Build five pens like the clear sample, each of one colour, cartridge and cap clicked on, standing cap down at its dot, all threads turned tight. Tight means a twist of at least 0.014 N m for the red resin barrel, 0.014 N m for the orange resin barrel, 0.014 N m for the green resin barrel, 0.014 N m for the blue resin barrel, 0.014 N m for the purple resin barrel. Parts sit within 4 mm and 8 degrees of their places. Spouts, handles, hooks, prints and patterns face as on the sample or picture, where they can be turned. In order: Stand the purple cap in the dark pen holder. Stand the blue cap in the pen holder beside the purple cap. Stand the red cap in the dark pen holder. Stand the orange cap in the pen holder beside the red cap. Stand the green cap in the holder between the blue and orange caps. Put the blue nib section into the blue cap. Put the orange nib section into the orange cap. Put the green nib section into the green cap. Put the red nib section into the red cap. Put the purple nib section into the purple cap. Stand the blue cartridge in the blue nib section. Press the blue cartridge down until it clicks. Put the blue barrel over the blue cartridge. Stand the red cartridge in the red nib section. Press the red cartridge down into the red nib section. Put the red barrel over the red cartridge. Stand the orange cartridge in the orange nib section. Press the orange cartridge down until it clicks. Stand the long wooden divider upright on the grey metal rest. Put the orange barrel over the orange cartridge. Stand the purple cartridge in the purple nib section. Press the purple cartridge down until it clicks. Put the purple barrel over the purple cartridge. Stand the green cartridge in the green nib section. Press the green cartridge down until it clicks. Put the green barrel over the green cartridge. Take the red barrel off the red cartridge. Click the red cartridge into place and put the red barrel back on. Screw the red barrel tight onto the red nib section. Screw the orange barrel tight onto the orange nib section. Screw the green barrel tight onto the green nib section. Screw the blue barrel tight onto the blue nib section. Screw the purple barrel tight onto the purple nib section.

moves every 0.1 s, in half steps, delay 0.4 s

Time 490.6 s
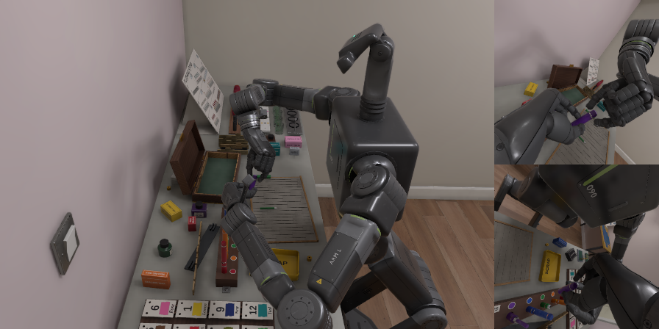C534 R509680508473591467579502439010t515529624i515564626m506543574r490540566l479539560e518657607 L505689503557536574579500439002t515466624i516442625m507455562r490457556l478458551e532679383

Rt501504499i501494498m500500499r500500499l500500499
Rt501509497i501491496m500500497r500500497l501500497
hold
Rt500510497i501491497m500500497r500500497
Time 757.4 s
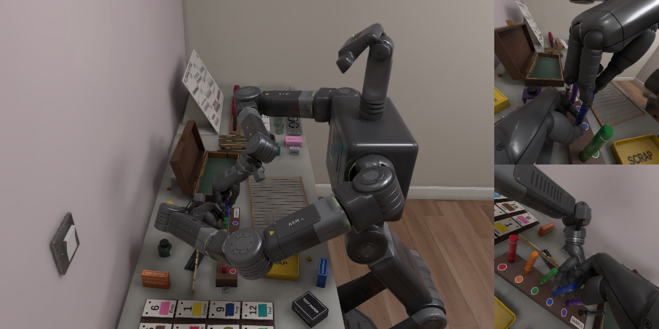C534 R487705502500600500400500492000t507538624i525555626m507545577r491540569l479539561e504657583 L487725502574567499499500400003t516467624i516442625m507455563r490457556l478458551e504679427

Rt509506498i496493497
Ri497492497
Rt506508497
Rt502500500i498500500
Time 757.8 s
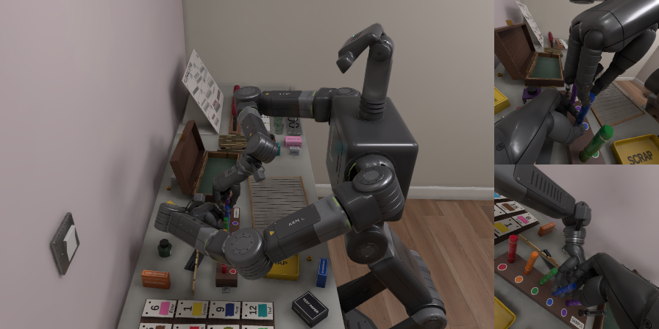C534 R487705502500600500400500492001t510535624i520557626m507545577r491540569l479539561e504657583 L487725502574567499499500400003t516467624i516442625m507455563r490457556l478458551e504679427

Rt501497500i499503500
Rt501495500i499505500
Rt498496500i501503500
Rt493498500i506501500
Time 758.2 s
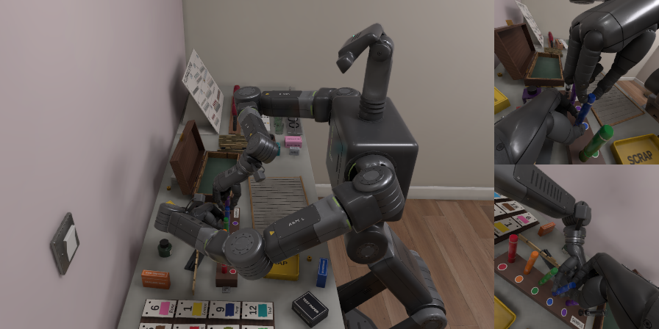C534 R487705502500600500400500492003t516533624i516558626m507545577r491540569l479539561e504657583 L487725502574567499499500400003t516467624i516442625m507455563r490457556l478458551e504679427

Rt489503500i511497500
Rt488506500i511494500 Lt501489497i501509497
Rt493507499i506493499
Rt500508499i500492498
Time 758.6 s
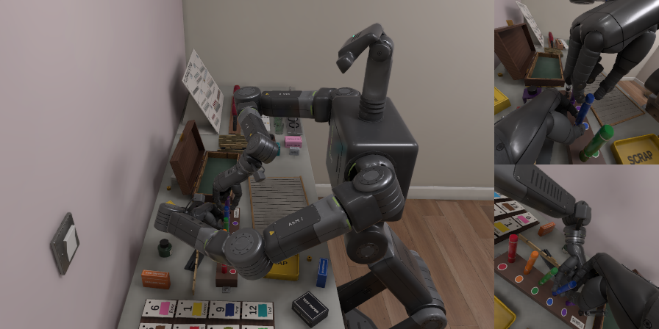C534 R487705502500600500400500492010t514529624i517563626m507545577r491540569l479539561e504657583 L487725502574567499499500400003t516467624i516442625m507455563r490457556l478458551e504679427

Rt506509499i496490498
Rt508509499i495491498
Rt507504500i496494499
Rt507504500i496495498
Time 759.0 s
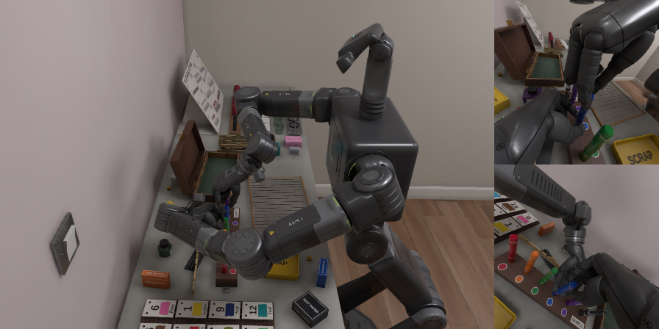C534 R487705502500600500400500492000t503536624i527556625m507545577r491540569l479539561e504657583 L487725502574567499499500400003t516466624i516442625m507455563r490457556l478458551e504679427

Rt507504499 Lt502491498i502511497
Rt508504498i496494497
Rt509505498i496494497
Ri496494497
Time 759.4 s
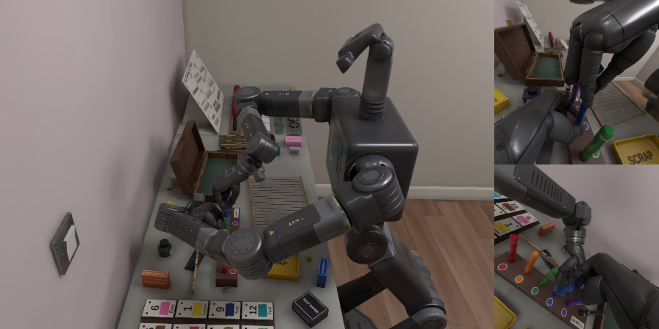C534 R487705502500600500400500492000t507537624i524555626m507545577r491540569l479539561e504657583 L487725502574567499499500400002t516466624i516441626m507455563r490457556l478458551e504679427

Rt508508498i496493497
hold
Rt505509497
Rt501498499i499502500
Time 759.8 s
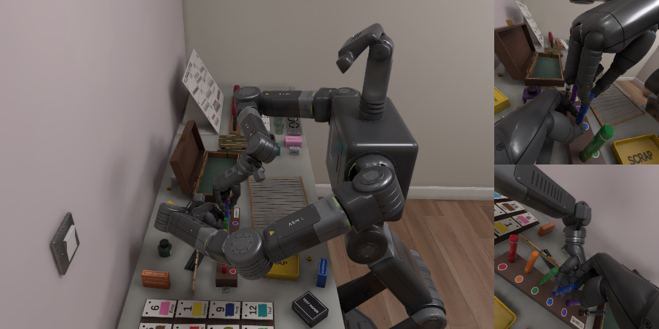C534 R487705502500600500400500492003t512534625i520557626m507545577r491540569l479539561e504657583 L487725502574567499499500400003t516466624i516441626m507455563r490457556l478458551e504679427

Rt501495499i500504500
Rt499496500
Rt495497500i504502500
Rt490501500i509499500
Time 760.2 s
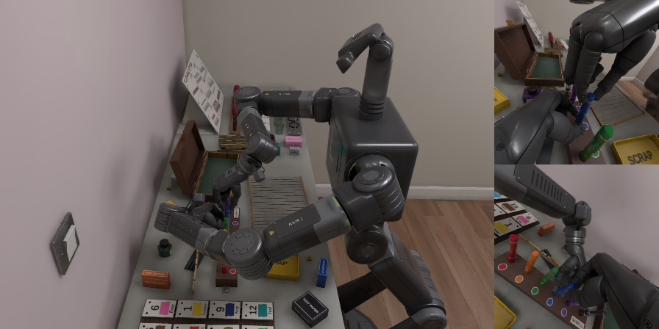C534 R487705502500600500400500492004t517533625i516559626m507545577r491540569l479539561e504657583 L487725502574567499499500400003t517466625i516441626m507455563r490457556l478458551e504679427

Rt487505500i511496500
Rt491507500i509494500
Rt497508500i502493499
Rt504509499i497491498
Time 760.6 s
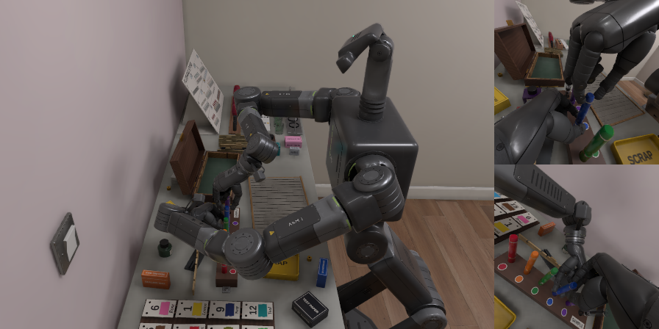C534 R487705502500600500400500492010t512529624i520562626m507545577r491540569l479539561e504657583 L487725502574567499499500400003t516466625i516442626m507455563r490457556l478458551e504679427

Rt507509499i494491497
Rt508505499i496494498
hold
Rt508504499i498495498
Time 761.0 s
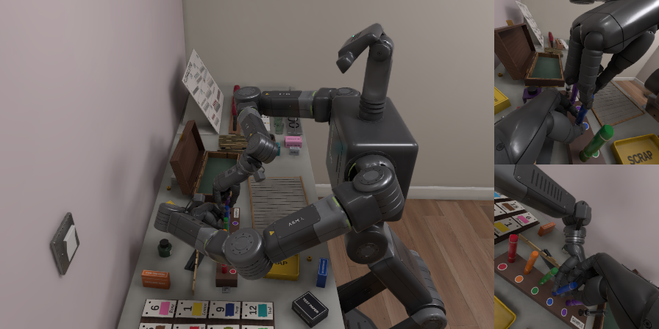C534 R487705502500600500400500492000t504537624i526554625m507545577r491540569l479539561e504657583 L487725502574567499499500400003t517466625i516441626m507455563r490457556l478458551e504679427

Ri497495498 Lt500491497
Rt508505498i496494497
Rt508506498i495494497
Rt508507497i495493497
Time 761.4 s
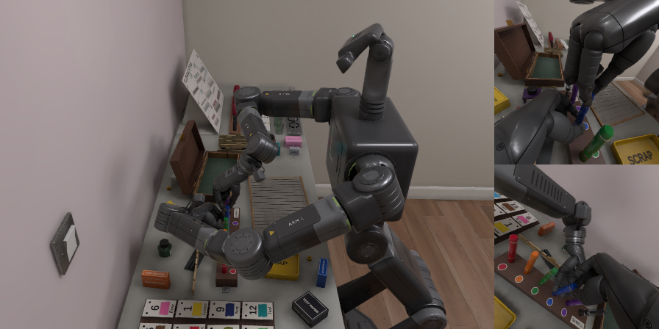C534 R487705502500600500400500492000t507536624i524555626m507545577r491540569l479539561e504657583 L487725502574567499499500400003t517466625i516441626m507455563r490457556l478458551e504679427

Rt508508497
hold
Rt502500500i499501500
Rt501496500i500504500
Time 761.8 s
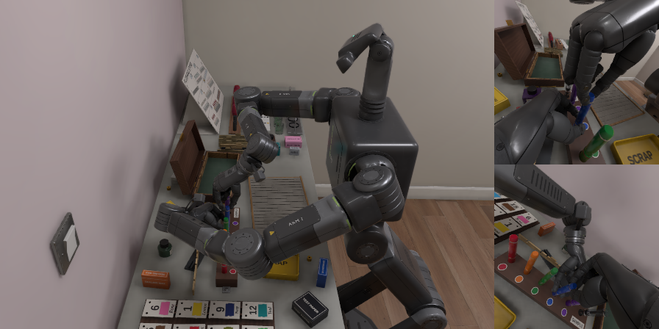C534 R487705502500600500400500492003t512534625i518558626m507545577r491540569l479539561e504657583 L487725502574567499499500400003t516466624i516442626m507455563r490457556l478458551e504679427

Rt500495500i500504500
R501500499t497497500i502503500
Rt492500500i507500500
Rt488504500i511496500
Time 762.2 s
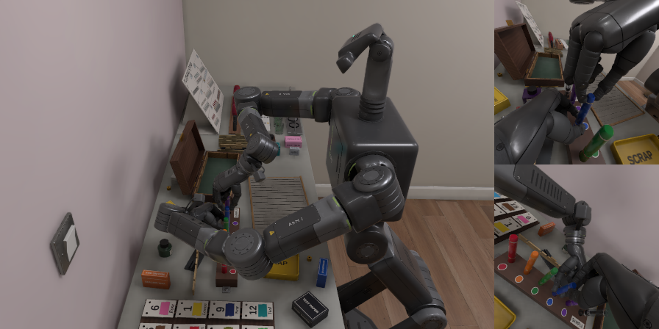C534 R487705502500600500400500492005t517532624i516560626m507545577r491540569l479539561e504657583 L487725502574567499499500400003t516466624i516442626m507455563r490457556l478458551e504679427

Rt488506500i510494500
Rt494507499i505493499
Rt502508499i499492498
Rt507509499i495491498
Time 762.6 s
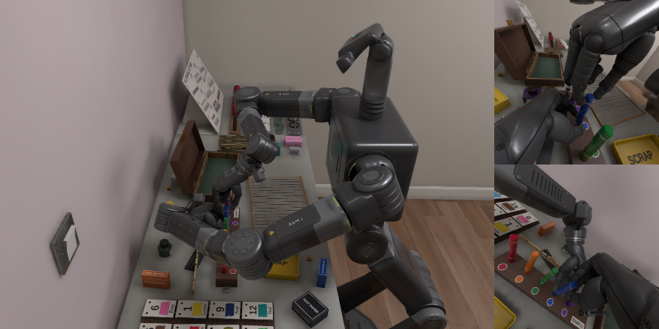C534 R487706502500600500400500492008t510530624i522561626m507545577r491540569l479539561e504657583 L487725501574567499499500400003t516466624i516442626m507455563r490457556l478458551e504679427

Rt508506500
Rt507504500
R503498500t507504499i497494497
Rt507505498i496494497
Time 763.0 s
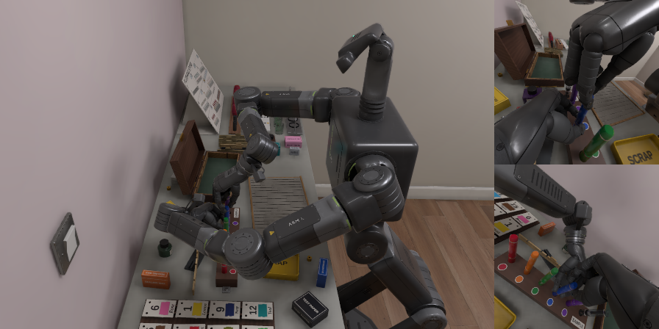C534 R487706502500600500400500492000t505538624i526554625m507545577r491540569l479539561e504657583 L487725502574567499499500400003t516466624i516442626m507455563r490457556l478458551e504679427

Rt508505498
Rt508506498i495494497
Rt508507498
Rt507508497i496493497
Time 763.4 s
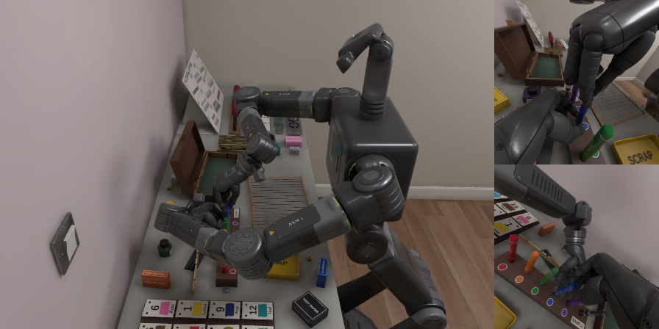C534 R487705502500600500400500492000t508536624i523555626m507545577r491540569l479539561e504657583 L487725502574567499499500400003t516466624i516442626m507455563r490457556l478458551e504679427

Rt506508497
Rt503500500i498500500
Rt501498500i499502500
Rt501496500i500504500
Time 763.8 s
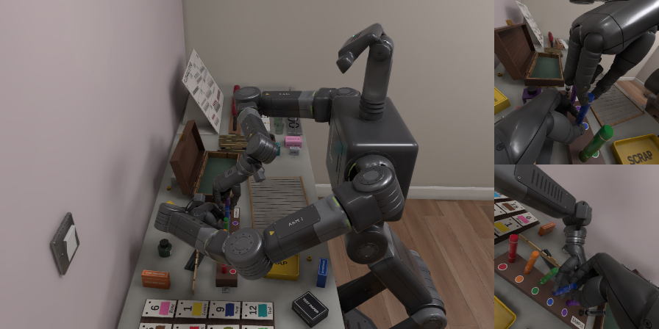C534 R487705502500600500400500492003t514534625i518558626m507545577r491540569l479539561e504657583 L487725502574567499499500400003t516466624i516442626m507455563r490457556l478458551e504679427

Rt499496499
Rt494498500i505501500
Rt489502500i509498500
Rt488505500i512495500 Lt502491497
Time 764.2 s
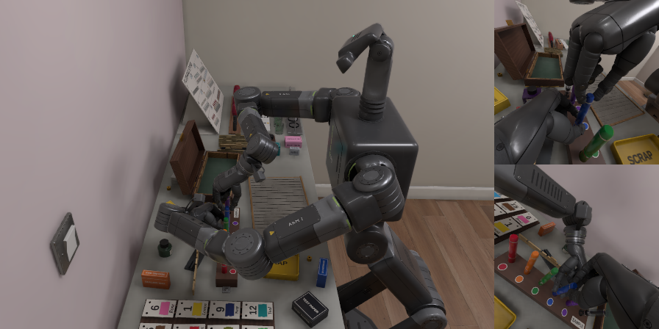C534 R487705502500600500400500492007t516531624i515561626m507545577r491540569l479539561e504657583 L487725502574567499499500400003t516466624i516442626m507455563r490457556l478458551e504679427

Rt492507500i508493499
Rt499508500i502492499
Rt505509499i496491498
Rt508509499i495491498
